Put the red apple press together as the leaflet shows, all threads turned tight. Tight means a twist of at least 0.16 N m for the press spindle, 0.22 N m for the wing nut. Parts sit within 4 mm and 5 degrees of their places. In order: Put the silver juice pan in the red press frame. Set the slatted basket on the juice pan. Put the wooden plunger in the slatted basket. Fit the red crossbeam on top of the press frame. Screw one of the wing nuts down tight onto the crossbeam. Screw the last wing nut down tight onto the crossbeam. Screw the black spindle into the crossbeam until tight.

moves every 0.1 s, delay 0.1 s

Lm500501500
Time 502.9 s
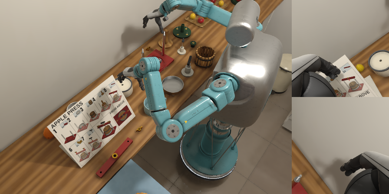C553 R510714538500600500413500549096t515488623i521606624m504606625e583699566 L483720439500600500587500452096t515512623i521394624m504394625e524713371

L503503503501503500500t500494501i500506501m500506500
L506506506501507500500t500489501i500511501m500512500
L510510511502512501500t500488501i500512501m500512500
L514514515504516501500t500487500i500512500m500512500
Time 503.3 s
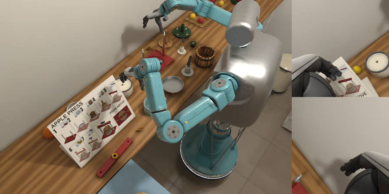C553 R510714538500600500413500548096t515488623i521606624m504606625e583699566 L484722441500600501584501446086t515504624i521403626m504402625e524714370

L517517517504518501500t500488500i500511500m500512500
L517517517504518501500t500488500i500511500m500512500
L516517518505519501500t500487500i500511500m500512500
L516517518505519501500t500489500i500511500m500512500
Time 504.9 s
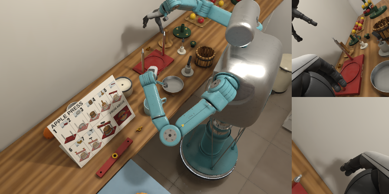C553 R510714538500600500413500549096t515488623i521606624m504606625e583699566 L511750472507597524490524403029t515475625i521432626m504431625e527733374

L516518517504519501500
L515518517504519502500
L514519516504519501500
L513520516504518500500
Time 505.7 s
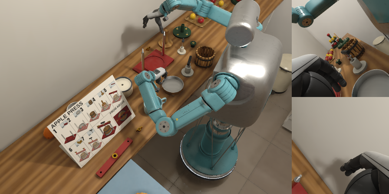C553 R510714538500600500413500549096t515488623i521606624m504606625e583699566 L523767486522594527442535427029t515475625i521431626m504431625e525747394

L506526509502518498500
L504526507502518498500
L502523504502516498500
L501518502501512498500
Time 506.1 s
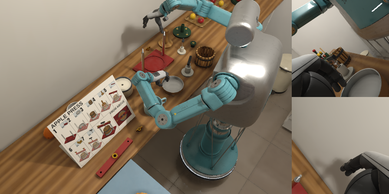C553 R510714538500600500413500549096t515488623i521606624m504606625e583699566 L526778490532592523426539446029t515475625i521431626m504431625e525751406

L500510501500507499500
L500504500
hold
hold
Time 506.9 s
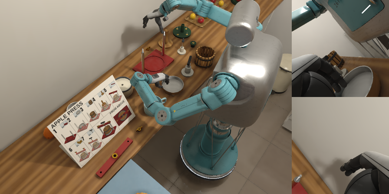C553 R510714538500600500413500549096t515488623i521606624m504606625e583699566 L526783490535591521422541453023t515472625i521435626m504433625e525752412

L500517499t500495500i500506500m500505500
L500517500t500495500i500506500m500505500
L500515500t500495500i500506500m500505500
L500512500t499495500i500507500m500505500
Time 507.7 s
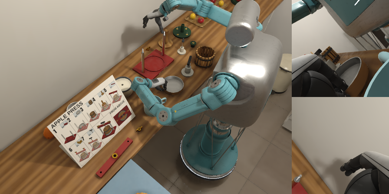C553 R510714538500600500413500549096t515488623i521606624m504606625e583699566 L526792489535591521422541453001t515462625i521446627m504445626e527755413

Lt502483494i499514495m500504498
Lt504469486i498521491m500507495
Lt505461479i496526487m501510494
L500501500501500500500m501510494
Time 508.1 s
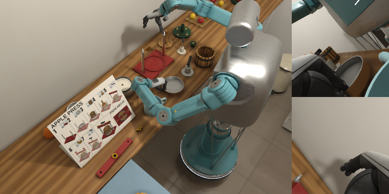C553 R510714538500600500413500549096t515488623i521606624m504606625e583699566 L526792489535591521422541453000t514461625i521449626m504446625e527755413

hold
Lt506464481m500512494
Li497524488
hold
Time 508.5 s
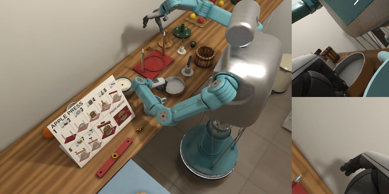C553 R510714538500600500413500549096t515488623i521606624m504606625e583699566 L526793489535591521422541453000t514460624i522450626m506445625e527755413

R504502501500498501500t500505501i500495501m500494500 L500495500
R511504504500494501500t500511501i500489501m500489500 L500486501
R520507507499488502500t500511501i500488501m500488500 L499475504500497500500e493492494
R528511509499484503500t500512500i500488500m500488500 L499465507500492499500t508464481
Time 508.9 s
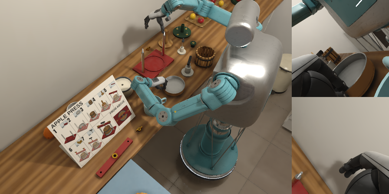C553 R513715539499600500410499543087t515496624i521597626m504598625e585700569 L526789490534591521422540453000t513460624i521450626m506445625e527754413

R532513510499482504500t500512500i500489500m500488500 L499461509500487499500
R533512511499482504500t500512500i500489500m500488500 L498460512501483499500
R533512511498481504500t500513500i500489500m500488500 L498462514501482499500
R533513511498481503500t500511500i500489500m500488500 L498463515500481499500
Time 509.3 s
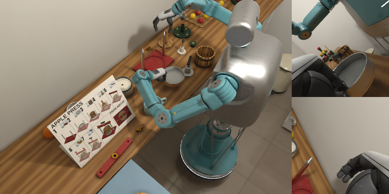C553 R526720544493600498402493518059t515510624i521583626m504584625e598709581 L525773494529591528433541438000t513460624i521450626m506445625e525751408

R533513511499481503500t500510500i500490500m500490500 L498462515500481500500
R532513510499481504500t500502500i500494500m500495500 L498462515501481500500t509464481i498523488m499513493
R532513510499481504500t500502500i500497500m500497500 L498465517501482499500
R533513511498481503500t500499500m500499500 L497470520501482499500
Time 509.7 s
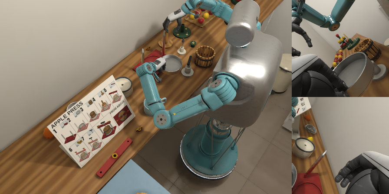C553 R539725548488599493401488490039t515519625i521572626m504573625e617717590 L524757501520592535452540422000t513460624i521450626m505445625e523748405

R533513512498482503500t500506499i500495499m500497499 L496480525500482499500
R532513511499481504500t500502500i500499500m500499500 L496492531501481500500
R532513511499481504500t500504500i500497500m500498500 L496506532501481500500
R532513511499481503500t500500501i500502500m500501500e544497499 L496519528501481500500
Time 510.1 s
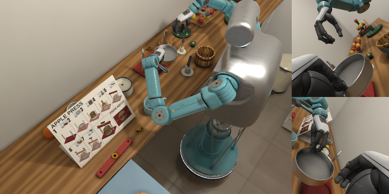C553 R553731553485598488408482464033t515522624i521570625m504571625e637721594 L521751513510591539475540412000t513460624i521450626m504445625e521746409

R532513511499481503500e541494497 L496529525500481500500
R532513511499481504500m500501500e539491496 L497533523500482500500
R533513511499481504500t500500499 L497535522501482500500t510464480
R532513512499481504500 L497535522501481500500
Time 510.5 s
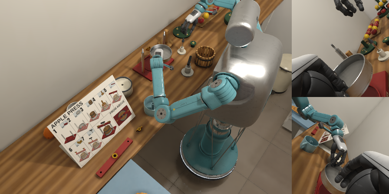C553 R566736558484597482423476441034t515522625i521571625m504571625e656719594 L519763523500592540499540408000t513460624i521450626m504445625e524751414

R532513511499481504500 L498535520500481500500
R532514510499480503500 L499536515500481500500
R531515510499480503500 L500532509500484500500
R529516510498481504500 L500526504500488501500
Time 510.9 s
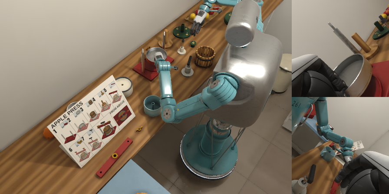C553 R580742563485596475443471423034t515522624i521571625m504572625e667713592 L518777531490591539523541412000t514459624i521449626m504445625e534762421

R528519509498481503500 L500517501500493501500
R526522509497480502500 L501507500500497500500
R524524509497480501500
R522526508497481501500
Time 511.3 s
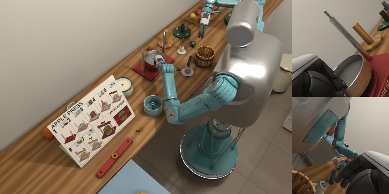C553 R591750567488594467468465412034t515522624i521571625m504571625e670712591 L517782532486592538531540414000t514459624i521449626m504445625e541767423

R519528507497481501500
R514529505497481500500 L500500499
R508527503498484500500
R503522502498488500500
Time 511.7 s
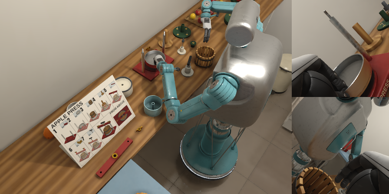C553 R599762570497592461493460408034t515522624i521571625m504571625e665721591 L517783531486592538531540414000t514459624i521449626m504445625e541767423

R501513501499492500500 L500499500501500501500
R500506500
hold
hold
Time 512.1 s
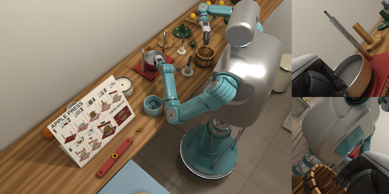C553 R599767570500591459502459409034t515522624i521571625m504571625e661728591 L517782531485591538531541414000t514459624i521449626m504445625e541767423

hold
L498502499500500499500
L497505499499500499500
L495505499498500499500
L496505499
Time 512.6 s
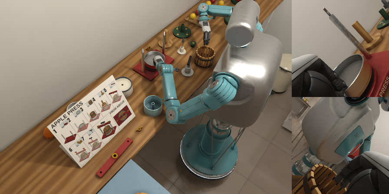C553 R599767570500591459502459409034t515522624i521571625m504571625e661728591 L516784531487592537531539413000t514459624i521449626m504445625e541767423

L497506499499500500500
L498507499
L499507500
L500507500
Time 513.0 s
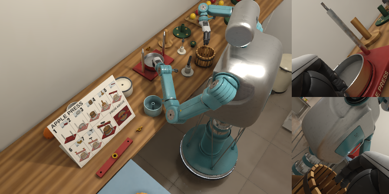C553 R599767570500591459502459409034t515522624i521571625m504571625e661728591 L515787531487593535531538413000t514459624i521449626m504445625e540767423

hold
L500501500
hold
hold
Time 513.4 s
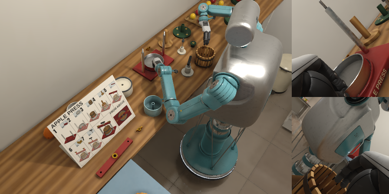C553 R599767570500591459502459409034t515522624i521571625m504571625e661728591 L515788531487593535531538413000t514459624i521449626m504445625e541767423

R500505500t500502500i500498500m500498500 L500501500499500499500t508473487i498518491m501510494
R500511500500500499500t500504500i500496500m500495500 L500500500t503490497i500506498m500504498
R500517500i500496500 L500500500500500500500t500501500i499500500m500499500
R500519500t500503500i500496500m500495500 Lt499501500i499499500
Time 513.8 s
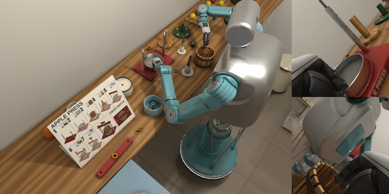C553 R599770570501591459501459409029t515525624i521568625m504568625e660729590 L515788531488593534531536412000t514460624i522448626m504445625e540767423

R500520499t500503500i500496500m500495500 L500500499t500501500i499499500m500498500
R500518500i500496500m500495500 L500498499t500502500i500498500m500498500
R500513500t500503500i500496500m500495500 L500490500t501505499i500493499m500495499
R500509500t500503500i500496500m500495500 L499480498t501511499i500484499m500489499
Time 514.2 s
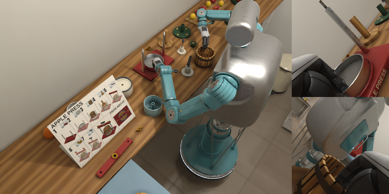C553 R599777570501591459501459409021t516528624i521564625m504562625e659732589 L515787531488593535531537412004t514463625i521445626m504442626e540767423

Rt500503500i500496500m500495500 L494472486499499500500t501514500i500484499m500485500
Rt500503500i500495500m500495500 L488471472498497499500t501516501i500484500m500483501
Rt499503500i500495500m500495500 L483477459498495498500t500517500i500485500m500483500
Rt499504500i500495500m500501500 L480486451497495498500t500516500i500486500m500485500
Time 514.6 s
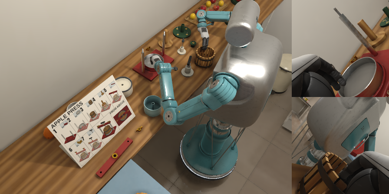C553 R599779570501591459501459409012t516531624i521559625m504557626e659733589 L512776523487594533534535413038t515478625i521427626m504425626e537764419

Rt500504500i500495500m500501499 L479491448497495498500m500492500
Rt500502500i500498499m500497499 L478492448496495498500m500498500
Rt501509497i499493497m500494498 L478491449496494498500e493482456
Rt502516494i499489495m500492497 L478491448496494498500
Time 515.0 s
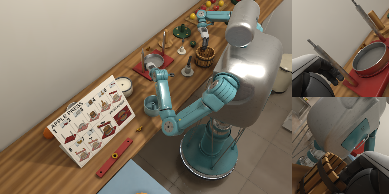C553 R599779570501591459501459409009t515533624i521556626m504557626e659733589 L504772500488595528542530414062t515491624i521415625m504414625e534760402

Rt502518493i499488495m500493497 L478491448497494499500
Rt502518494i499488495m501492497 L479492448497495498500
L479492448496495498500
L478491448496494498500
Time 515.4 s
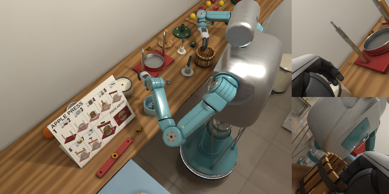C553 R599779570501591459501459409006t515534624i520555625m504556625e659733589 L495769478488597523549526417062t515492624i521415625m504415625e534751383

R500500500 L478491448497494498500
L478492448497495498500
L478494448496495498500
L478495448496494499500
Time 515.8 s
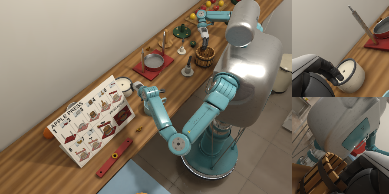C553 R599779570501591460501459409006t515534624i520555625m505555626e659733589 L487765455489598517557520420062t515492624i521415625m504415625e537737365

L478498447497494498500
L479501448497494498500
L481504453497495498500e503418491
L482506458497496498500e499430501
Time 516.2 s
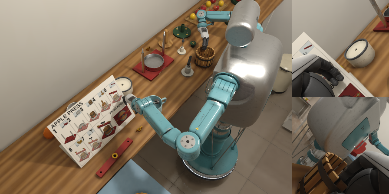C553 R599779570501591460501460409006t515534624i520555625m505555626e659733589 L479765433491599512564515424062t515492624i521415625m504415625e542714353

L480506455497495498500e503458502
Re500497502 L479509451497494498500
L478511448498494498500
L479512448497494497500
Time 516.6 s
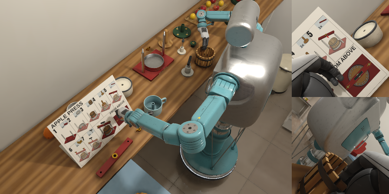C553 R599779570501591460501460409006t515534624i520555625m505555626e659733589 L471768413493599508570510429062t515492624i521415625m504415625e543694353

L480513449497495497500
L479512448497495497500
L479514450497494498500
L480518453497494498500
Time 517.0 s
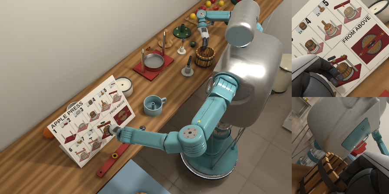C553 R599779570501591460501460409006t515534624i520555625m505555626e659732589 L462773390497600504575505434062t515492624i521415625m504415625e544699352

L485522464497495498500
L492524480497496498500
L497519493
L499510499499499500500
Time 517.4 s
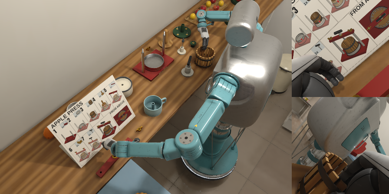C553 R599779570501591460501460409006t515534624i520555625m505555626e659732589 L458782378500600501580500439062t515492624i521415625m504415625e542709353

L500502500
Rt501517494m500492496
hold
R500498500
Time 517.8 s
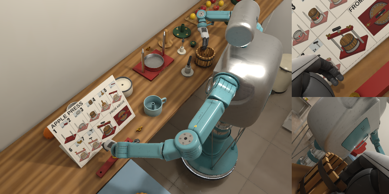C553 R599779570501591460501460409006t515534624i520555625m505555626e659732589 L458784377500600500580500440062t515492624i521415625m504415625e542711353

R500489500
R500478500499501500500
R500464500499506500500
R501453500500512500500
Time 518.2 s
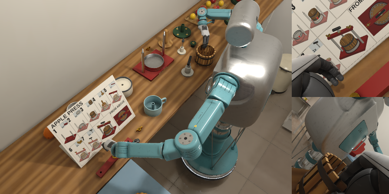C553 R599773570501591459500459409006t515534624i520555625m505555626e660730590 L458784377500600500580500440062t515492624i521415625m504415625e542711353

R502448500500517500500
R501448499499519500500
R497452498499520500500
R492458496499520501500
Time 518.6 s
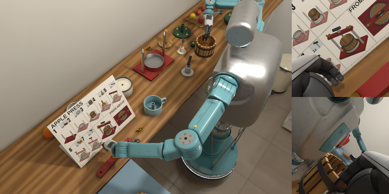C553 R599752570491592461477460411006t515534624i520555625m505555626e670714591 L458784377500600500580500440062t515492624i521415625m504415625e542711353

R485465493499520501500
R479473490499519501500
R471481486499519501500
R464488483499520500500
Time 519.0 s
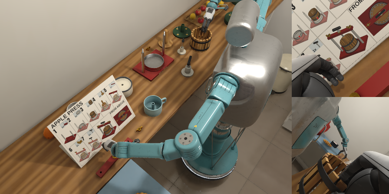C553 R592739566480592466453460421006t515534624i520555625m505555626e677696587 L458784377500600500580500440062t515492624i521415625m504415625e542711353

R458495481499520500500
R454499480500520501500
R453500479500520501500e478561511
R452499479499520502500e467559510
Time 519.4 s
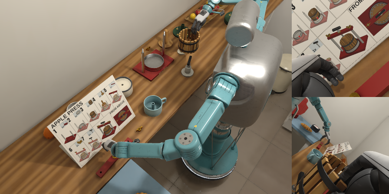C553 R574737558472592473432461437006t515534624i520555625m505555626e674703589 L458784377500600500580500440062t515492624i521415625m504415625e542711353

R450498479499520502500e456549508
R450499478500520502500i501489496m500491495
R451500479500521502500
R454504481500521501500
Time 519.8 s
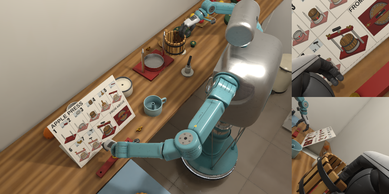C553 R555737549465592481418461459006t515534624i521555625m505555626e657724592 L458784377500600500580500440062t515492624i521415625m504415625e542711353

R457511486500520501500
R459519492501520502500i498491496
R463528498501521502500
R467535501501521501500
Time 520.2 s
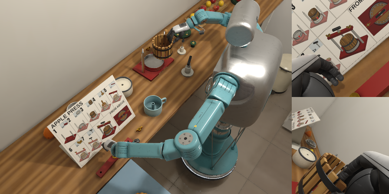C553 R537743543461592492410460484006t515534624i521555625m505555626e636737589 L458784377500600500580500440062t515492624i521415625m504415625e542711353

R472540503501520501500
R478540503501519501500t502517494i500489496
R486534501501516501500
R494525500501512501500
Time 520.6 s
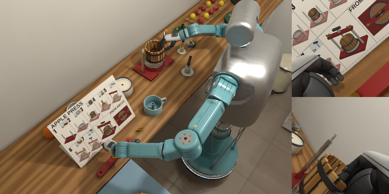C553 R527760545461592503409460509006t515534624i521555625m505555625e627750579 L458784377500600500580500440062t515492624i521415625m504415625e542711353

R498513500
R499504500
hold
hold
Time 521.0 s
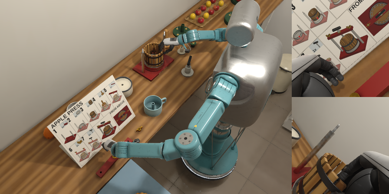C553 R526765545460592507410460516006t515534624i522555625m505555625e626755574 L458784377500600500580500440062t515492624i521415625m504415625e542711353

hold
R500503500499501503500
R500507501499501505500
R501509501
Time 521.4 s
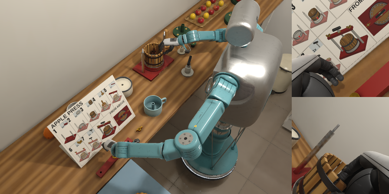C553 R526766545459591506411458517006t515534624i522555625m505555625e626756574 L458784377500600500580500440062t515492624i521415625m504415625e542711353

R501510500
R500511500
R500511500
R500509500
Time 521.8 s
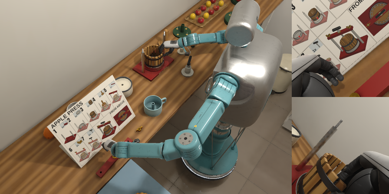C553 R526771545457590506411457517006t515534624i522555625m505555625e629758573 L458784377500600500580500440062t515492624i521415625m504415625e542711353

R501509499
hold
R500501500
hold
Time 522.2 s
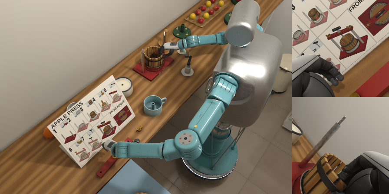C553 R526774545457590506412457517006t515534624i522555625m505555625e631759572 L458784377500600500580500440062t515492624i521415625m504415625e542711353

hold
hold
R500500500t501509497i499495498m500495497
Rt500499500i500499500m500499500
R500499500i500501500m500501500
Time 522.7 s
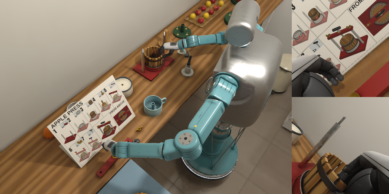C553 R526774545457590506412457517006t515534624i522555625m505555625e631759572 L458784377500600500580500440062t515492624i521415625m504415625e542711353

R500498500t500499500i500501500m500502500
R500491500t500499500i500502500m500502500
R500481501t500498500i500503500m500503500
R501467504499500499500t500491500i500511500m500510500
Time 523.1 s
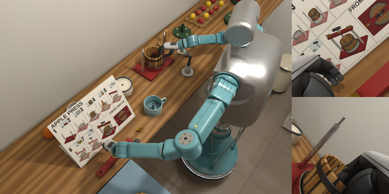C553 R526772545457590506412456517011t515531624i522557626m505558626e630759572 L458784377500600500580500440062t515492624i521415625m504415625e542711353

R502456508499501498500t500486500i500515500m500514500e484480515
R502452516499503496500t500483500i499518500m500518500e481474518
R503453524499505493500t500487500i499515500m500515500
R504453528498505492500t500493500
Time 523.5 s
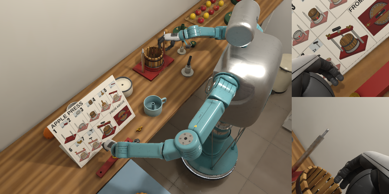C553 R526755549459591506411459519038t515519624i522572626m504572626e624752577 L458784377500600500580500440062t515492624i521415625m504415625e542711353

R504455530498505492500t500498500
R505458533498506492500
R505463537498506492500
R506477544498506492500
